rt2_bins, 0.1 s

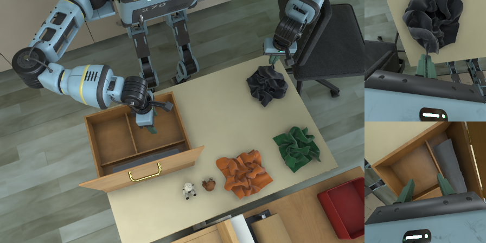R 515 -193 953, 16 15 -98, 94 -32 11, 58. L 408 332 891, 0 1 -100, -37 -93 -1, 2. Base. Camera 902 -242 2017, -31 13 -94, 35 94 1

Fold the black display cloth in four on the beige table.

0 127 134 128 134 128 131 121 132 124 139 128 129 118 255 128 128 128
